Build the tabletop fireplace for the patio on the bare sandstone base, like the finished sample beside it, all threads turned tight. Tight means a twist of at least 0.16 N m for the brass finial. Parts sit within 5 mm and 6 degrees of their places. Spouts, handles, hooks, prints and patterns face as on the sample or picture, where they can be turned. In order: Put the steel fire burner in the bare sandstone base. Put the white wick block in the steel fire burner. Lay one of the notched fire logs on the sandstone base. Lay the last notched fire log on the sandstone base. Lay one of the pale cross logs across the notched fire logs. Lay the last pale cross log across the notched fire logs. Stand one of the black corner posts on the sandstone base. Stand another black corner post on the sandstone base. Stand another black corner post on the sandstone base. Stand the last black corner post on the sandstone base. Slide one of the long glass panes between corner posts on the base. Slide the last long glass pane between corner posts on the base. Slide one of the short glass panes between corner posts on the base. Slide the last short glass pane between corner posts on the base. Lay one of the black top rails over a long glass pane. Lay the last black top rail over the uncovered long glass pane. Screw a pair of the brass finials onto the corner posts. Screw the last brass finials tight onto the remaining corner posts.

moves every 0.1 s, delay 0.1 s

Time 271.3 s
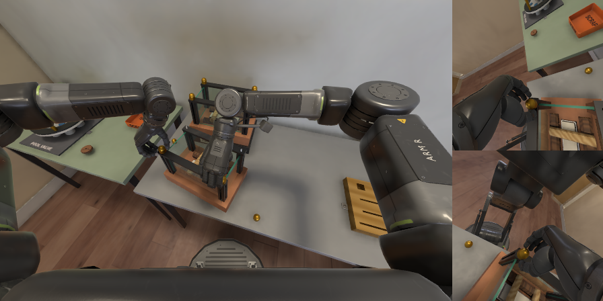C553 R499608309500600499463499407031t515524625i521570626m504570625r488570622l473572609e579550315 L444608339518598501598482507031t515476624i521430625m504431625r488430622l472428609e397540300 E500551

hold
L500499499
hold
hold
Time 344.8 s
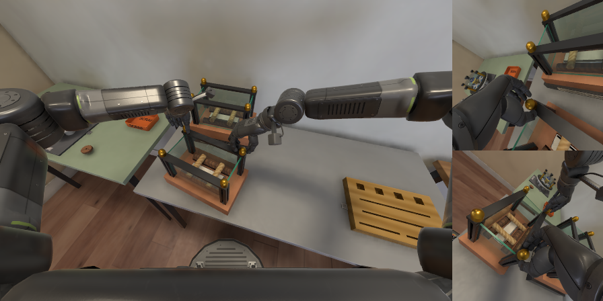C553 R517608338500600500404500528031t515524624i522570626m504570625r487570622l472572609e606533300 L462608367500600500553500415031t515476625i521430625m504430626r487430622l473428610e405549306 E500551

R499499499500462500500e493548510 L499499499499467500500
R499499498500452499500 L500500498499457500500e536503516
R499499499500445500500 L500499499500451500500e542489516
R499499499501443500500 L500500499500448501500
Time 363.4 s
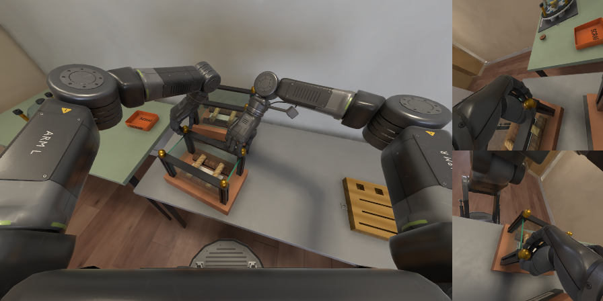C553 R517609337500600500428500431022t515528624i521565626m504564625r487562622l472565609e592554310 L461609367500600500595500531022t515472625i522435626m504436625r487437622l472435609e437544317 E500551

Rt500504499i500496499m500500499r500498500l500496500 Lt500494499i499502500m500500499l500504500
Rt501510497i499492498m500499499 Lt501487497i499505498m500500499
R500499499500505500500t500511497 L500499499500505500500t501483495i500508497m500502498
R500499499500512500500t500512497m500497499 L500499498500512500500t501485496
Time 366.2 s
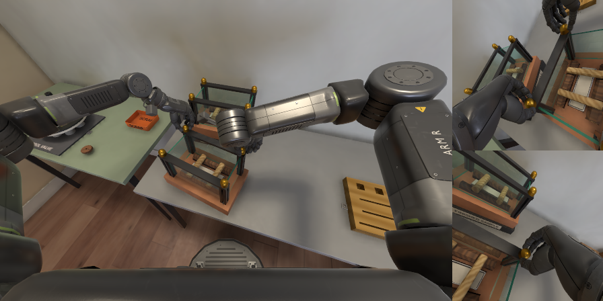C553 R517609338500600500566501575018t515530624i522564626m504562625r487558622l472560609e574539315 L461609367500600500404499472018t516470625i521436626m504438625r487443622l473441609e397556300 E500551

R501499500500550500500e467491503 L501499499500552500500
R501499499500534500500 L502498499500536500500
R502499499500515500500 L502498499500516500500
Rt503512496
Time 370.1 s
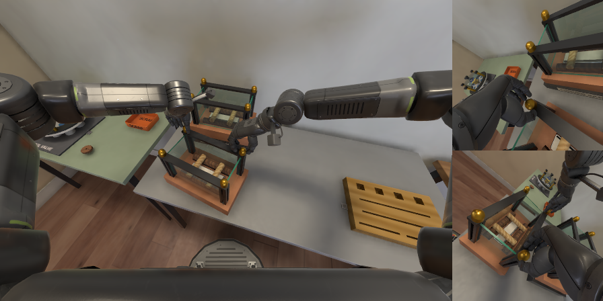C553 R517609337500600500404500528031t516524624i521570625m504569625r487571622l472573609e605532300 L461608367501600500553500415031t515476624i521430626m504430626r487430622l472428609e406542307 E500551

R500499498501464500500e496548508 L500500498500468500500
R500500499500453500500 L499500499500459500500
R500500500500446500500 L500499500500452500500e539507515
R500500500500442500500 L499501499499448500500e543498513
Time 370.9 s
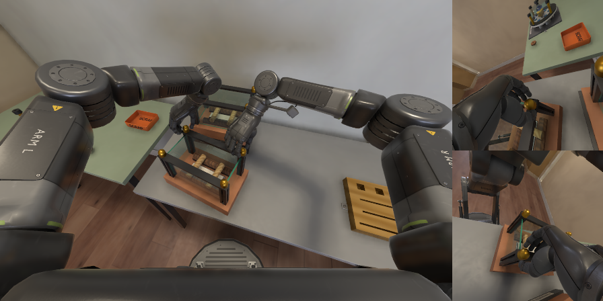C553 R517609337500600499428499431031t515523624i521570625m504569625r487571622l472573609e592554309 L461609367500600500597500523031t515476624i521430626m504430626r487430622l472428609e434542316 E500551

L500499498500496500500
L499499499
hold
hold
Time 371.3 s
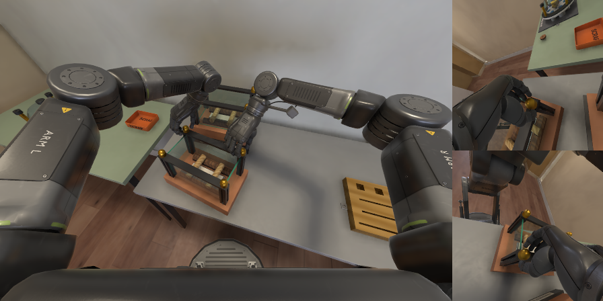C553 R517609337500600500428500431031t515523624i521570625m504569625r487571622l472573609e592554310 L461609367500600500595500531031t515476624i521430626m504430626r487430622l472428609e437543317 E500551

hold
L499499499
hold
hold
L499499499
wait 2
Rt500504500i500497500m500496500r500495500l500496500 L500500498t500496500i500505500m500505500r500505500l500504500
R500500499t500506500i500496500m500495500r500494500l500495500 Lt500495500i500506500m500506500r500506500l500505500
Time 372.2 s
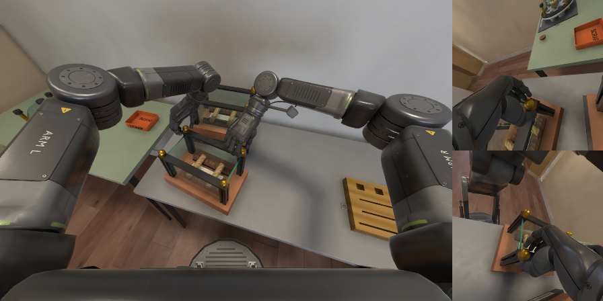C553 R517609337500600500428500431031t515524624i521569625m504569625r487570622l472573609e592554310 L461609367500600500595500531031t515476624i521430626m504431626r487430622l472428609e437543316 E500551

Rm500495500r500494500l500495500 Li500507499r500506499l500505500
Rt500505500i500496500m500495500r500494500l501495500 Lt500499500i500507499m500506499r500506499l500505500
Rt501500500i500496500m500495500r500494500l501494500 Lt500501500i500502500m500506500r500506500l500505500
Rt500499500i500501500m500495500r500494500 Li500501500
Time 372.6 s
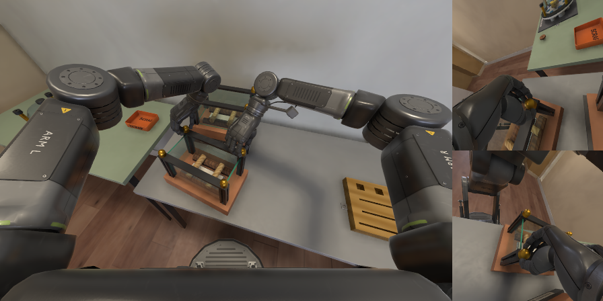C553 R517609337500600500428500431021t515528625i521565625m504562626r487562622l473565609e592554310 L461609367500600500595500531022t515474625i521437626m504438626r487439621l472436609e436543316 E500551

Rm500494500r500494499l500495500 Lt500494499i500502499m500500499r500504500l500505500
Rt500507498i500497499m500499499r500498499l500496500 L500499499500501500500t501485496i499507498m501501498
R500499499501506500500t501516496i500492498m501498498 L500500499500507500500t501485496
R500499499501515500500 L500499499500516500500t501485496i499509498m500504499
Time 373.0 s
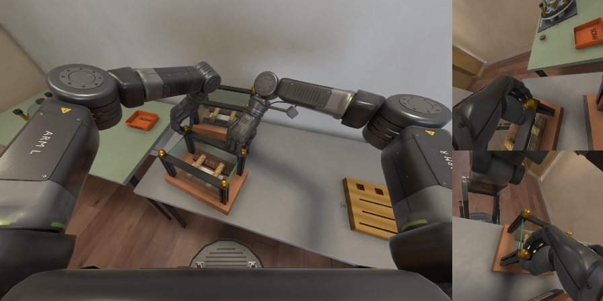C553 R517609337500600500427500431020t515528624i521565625m504561626r487557621l473560609e592554310 L461609367500600500596500529019t515471624i521436625m504438625r487443622l472440609e437544316 E500551

R500499498500531500500t502515496i499492498m500496498 L500498499500533500500t501485496i500510497m500505498
R500499498500545500500t502515496i499491498m500494498 L500499499500548500500e471484492
R500498498500550500500t503516495i499490498e531486481 L499499498500552500500i500511497
R499498498500547500500t503519494i500489497m501494498e524475484 L499499498500550500500t501482494i499511496
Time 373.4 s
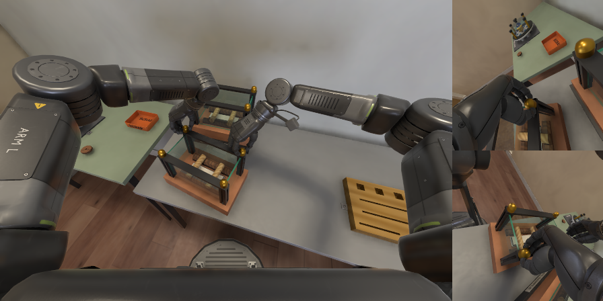C553 R517609337501600500404501474017t514531624i521565625m504561625r487558621l473559609e601553305 L461609367500600500598500478018t516471624i522437625m504439625r487443621l472441609e429539315 E500551

R498498499500543500500t504521493i500488496m501493497 L499499499500545499500t501480494i499512496m501505498
R498499499500536500500 L499499499500538499500t501479493i499513496m501506498
R499498499500532500500t504522492i499487496m500492497r500499500l500499500 L499498499500534500500i499513496e475494488
R499499499500532500500e498475498 L500498499500533500500
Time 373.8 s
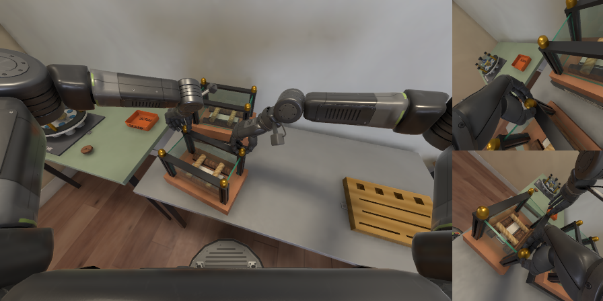C553 R517609337501600500405501530017t514531624i522564625m504561625r487558621l473559609e609543300 L461609367500600500567500426018t516470624i522437625m504439625r487443621l472441609e415535310 E500551

R499499499500532500500 L500498498500534499500
R499499498500532500500 L499498498500534499500
R499499499500534500500 L499498499500535500500e474500484
R499498500500537500500 L500498499500538500500
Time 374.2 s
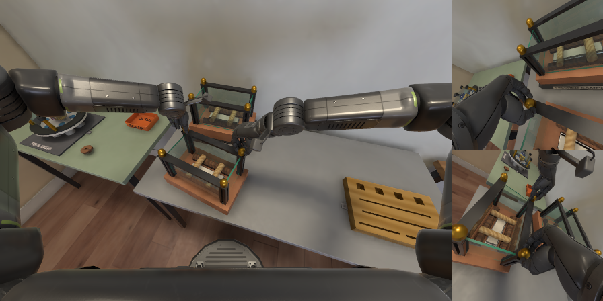C553 R517609337500600500428500569016t515531624i522564625m504561625r487557621l473558609e608537299 L461609367500600500524500403018t516470624i522437626m504439625r487443621l472441609e405534304 E500551

R499498500500540500500 L500499499500541499500e478500484
R499499500500541500500 L499499499499542499500e483496486
R499498500500537499500 L499499499500538500500
R500498500500533499500e473498515 L499499499500534500500
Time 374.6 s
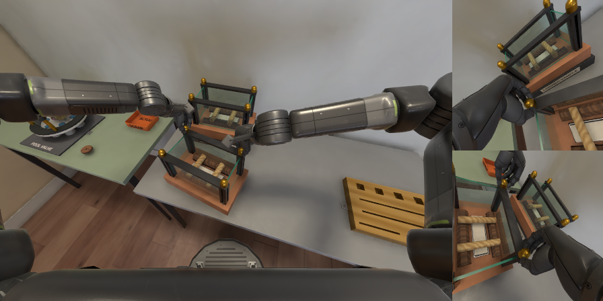C553 R517609337500600500480500598016t515531624i522564625m504561625r487557621l473558609e599540306 L462609367499600500462500408018t516470624i522437626m504438625r487443621l472441609e395533297 E500551

R500498500500531499500 L499499499500532500500
R500498500500530499500 L500498499500532500500e492525499
R500498499500531500500 L500498499500533500500e493535501
R500498500500533500500 L499499500499534500500
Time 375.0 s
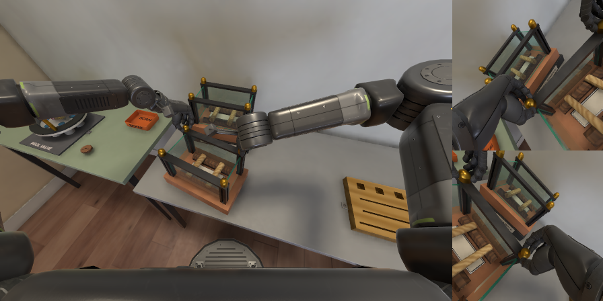C553 R517609337500600500523500597016t514531624i522564625m504561626r487557621l473558609e588540311 L462610367499600500425500434018t516470624i522436626m504438625r487443621l472441609e392542296 E500551

R500499499499535500500 L500498499500537500500e505541506
R500499499499541500500t506522493e465501510 L500498498500544500500t499481494e516546513
R500499499499546499500e459487508 L499499498500548500500
R501498500499551499500e459487506 L500499499500541500500e531518522
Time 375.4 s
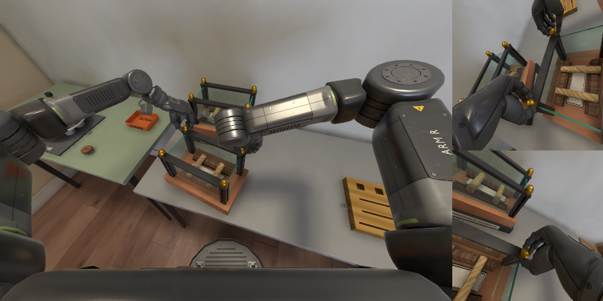C553 R517609337499600500565500576016t514531624i522564625m504561626r487557621l473558609e579541314 L461609367500600500402500479017t517469624i522436626m504438625r487443621l472441609e395555299 E500551

R501499500499552500500e465489503 L500498499500531500500
R501498499499536500500 L500498498500524501500
Rt508523492 L500498498500522501500
L501498498500515501500
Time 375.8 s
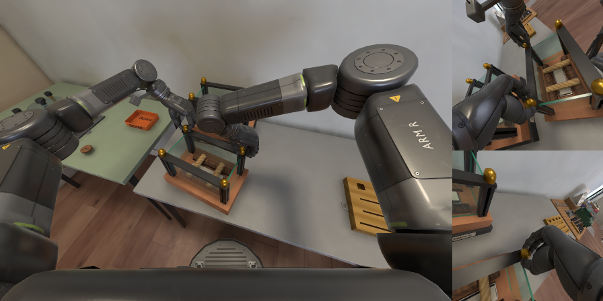C553 R517609337500600500596500528017t512530624i522563625m504561626r487557621l473558609e565536316 L461609366501600500403501526017t517469624i522436626m504438625r487443621l472441609e407560307 E500551

R501498499500501500500
R501498499 L500498498
R501499499500500500500 L500498498500500500500
R501499499 Lt497483494i499515495m501507497
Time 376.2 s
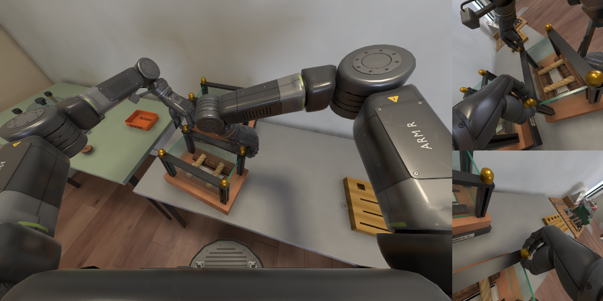C553 R517609337500600501596500528017t513530624i522563625m504561626r487557621l473558609e565536316 L461609366501600500405501531017t518469624i522436626m504438625r487443621l472441609e409560307 E500551

Rt509523492
hold
hold
R501498499499499500500t506514496i499492498m500495498 Lt497489497i499509497m500504498
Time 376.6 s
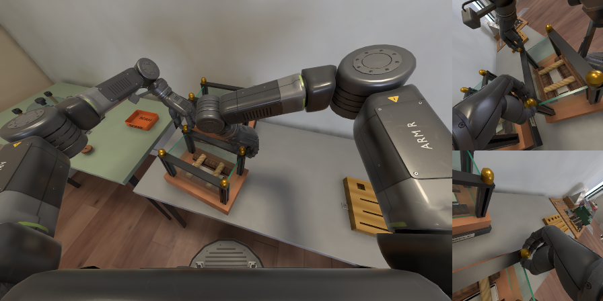C553 R517609337500600501596500529017t514530624i522563625m504561626r487557621l473558609e565536316 L461609366501600499405502531017t517469624i522437626m504439625r487443621l472441609e409560307 E500551

R502497500499496500500t501502500i500499500m500499500 Lt500498500i500501500m500501500
R502497500499487500500t500499500i500501500m500501500r500501500l500501500 L501497498t500501500i500499500m500499500r500499500l500499500
R502497499500476500500t500499500i500501500m500502500r500502500l500502500 Lt500501500i500498500m501498500r500498500l500498500
R501498499500461501500t500499500i500502500m500503500r500503500l500503500 L501497499t500502500i500498500m501498500r500497500l500497500
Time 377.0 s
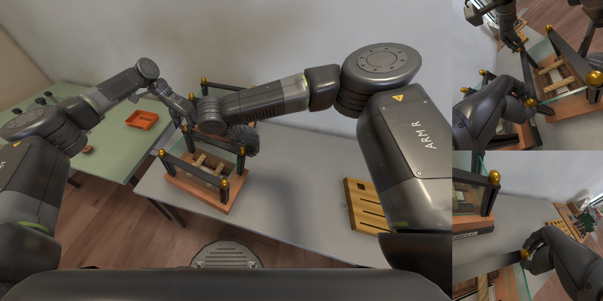C553 R517608337500600500591500541021t513527625i522564626m504561626r487557621l473559609e566535315 L462609366501600499405501531020t518471624i523435626m503437626r487442621l472440609e409560307 E500551

R501498499499449500500t500499500i500503500m500503500r500503500l500503500e532486492 Lt500502500i500498500m500498500r500497500l500497500
R502499498499443500500t500495499i500506500m500508500r500510500l500508500 Lt499505500i499495500m500494500r500491500l500491500
R502499498500442500500t501496499i500504500r500510500l500511500e546490485 Lt498504500i499496499m500493499r500490500l500490500
R501499498500441501500i499502500m500504499r500509500 Li499498499m500495499
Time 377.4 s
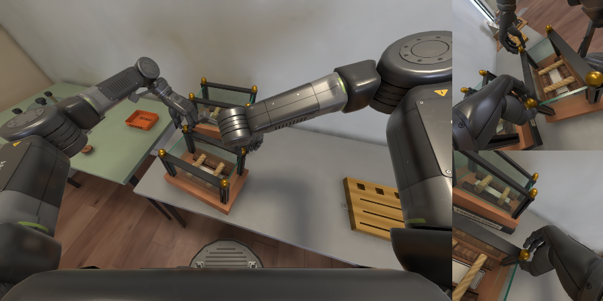C553 R517608337500600500541500591029t513524625i522569626m504568626r487564621l473565609e578531313 L461608366501600499405501531028t517474624i522431626m504432626r487436621l472434609e409559308 E500551

R501499498500441500500t501500500e550497478 Lm500499500
R501499498500443500500 Lt499501500
R501499498500445501500e536497478
R501499499500455501500
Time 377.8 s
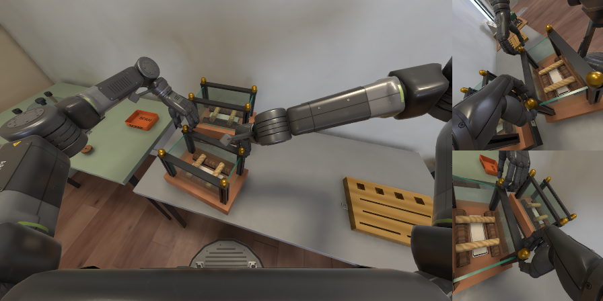C553 R517608337501600500453501588031t514523624i521570625m504570625r487570621l473572609e600529302 L461608367501600499405501531031t516476624i521430625m504430625r487430621l472428609e409559308 E500551

R500499500500466501500e508487490
R500499500499473501500
R500498500499475500500
R500498500500476500500
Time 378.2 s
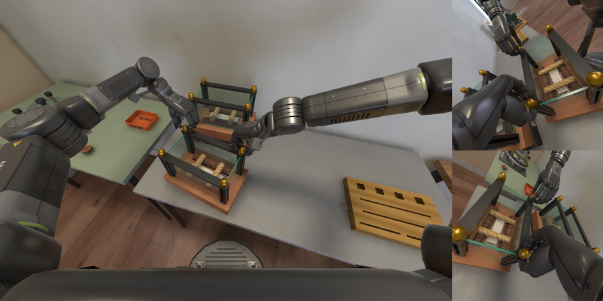C553 R517608337500600499422501563031t515523624i521570626m504570625r487570621l473572609e602524299 L461608367501600499405501531031t515476624i521430625m504430626r487430621l472428609e409559308 E500551

R500499500501475500500e510520501
R500499499501474501500e518541502
R502500498500474501500e515548503
R502499498500473500500e508546504
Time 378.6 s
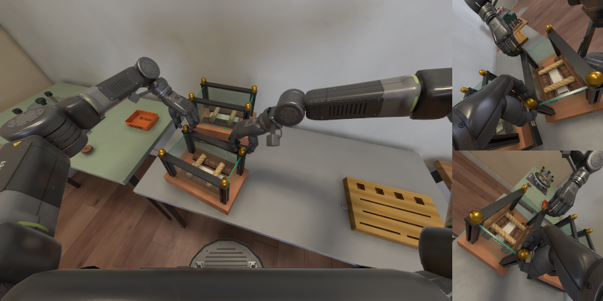C553 R517608337500600500405500532031t515523624i521570626m504570625r487570621l473572609e606531299 L461608367501600500405501531031t515476624i521430625m504430625r487430621l472428609e409560308 E500551

R501500499500467499500e500550507 L500499498e501502501
R500499499501457500500e488545512
R500500499501448500500
R500499499501443500500
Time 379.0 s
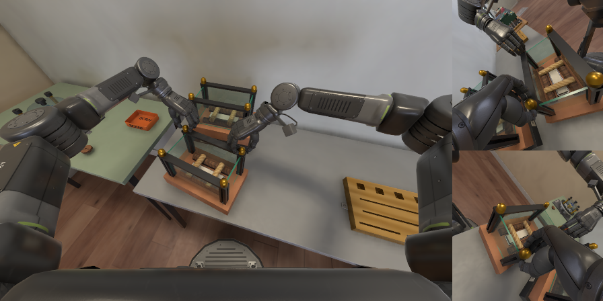C553 R518608337500600500405501470031t515523624i521570626m504570625r487570621l473572609e603552304 L461608366501600500405501531031t515476624i521430625m504430626r487430621l472428609e408560308 E500551

R500499499500450500500
R499498499500470500500
hold
hold
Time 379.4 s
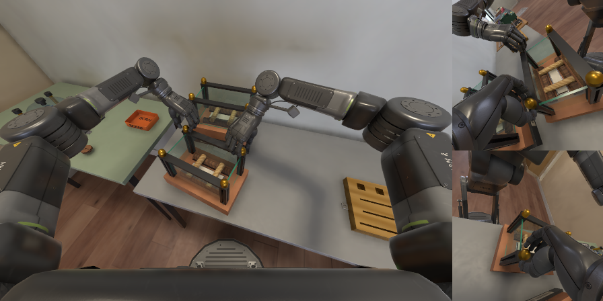C553 R518608337500600500428500431031t515523624i521570626m504570625r487570621l473572609e594555309 L461609366501600499405501531031t515476624i521430625m504430626r487430621l472428609e409560307 E500551

hold
hold
hold
R500501499t500505500i500495500m500496500r500496500l500496500
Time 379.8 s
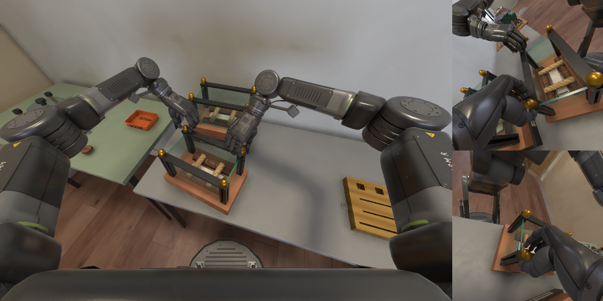C553 R517608337500600500428500431031t515523624i521570626m504570625r487570621l473572609e593555310 L461608366501600500405501531031t515476624i521430625m504430626r487430621l472428609e409560308 E500551

R500501499l500495500
R501501499t500505500i500494500m500496500r500496500
Rt500504500i500494500m500496500r500496500l500495500
Rt500504500i500499500m500496500r500496500l500495500
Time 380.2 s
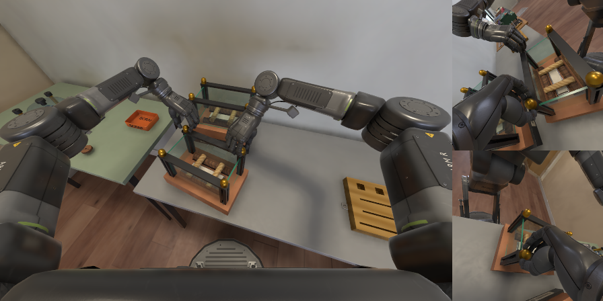C553 R518609337500600501428501431022t515528624i521565626m504566625r487566621l473567609e593556309 L461609366501600499405501531031t515476624i521430625m504430626r487430621l472428609e409560307 E500551

Rt501500500i500498499m500501500r500495500l500495500
Rt501508498i500494498m501499499r500494500l500496500
Rt502516495i500490497m501497498
R500499499500506500500e506496497
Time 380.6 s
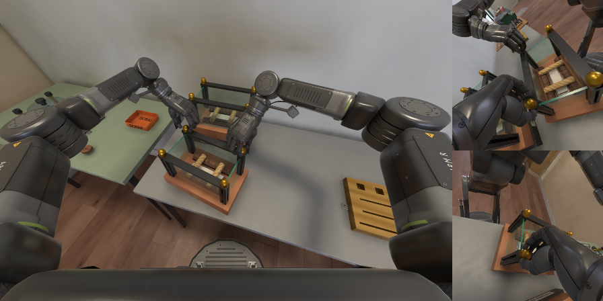C553 R518609337500600501428501431019t515530624i521563625m504565625r487559621l473561609e593556309 L461609366501600499405501531031t515476624i521430625m504430626r487430621l472428609e409560307 E500551

R500498499500514500500i499490497m500495499
R500498499500521500500t501514496
R500498499501525500500t502515495i499490497
R500498499501526500500t502516495m500495498
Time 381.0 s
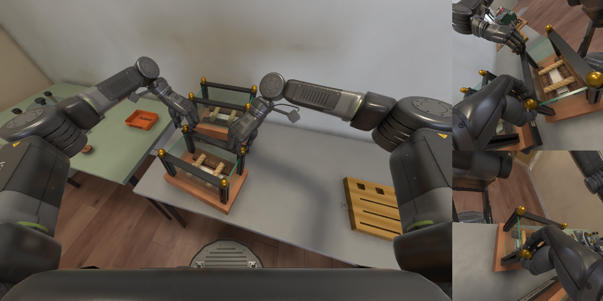C553 R517609337501600500412501452018t514531624i521563625m504565625r487558621l473560609e599554306 L461608366501600499405501531031t515476624i521430625m504430626r487430621l472428609e409560307 E500551

R500498499500523501500t503516495i499490497e515494491
R500498499500517501500i499489497m500494498
R500498499501512500500
R500498499501509500500
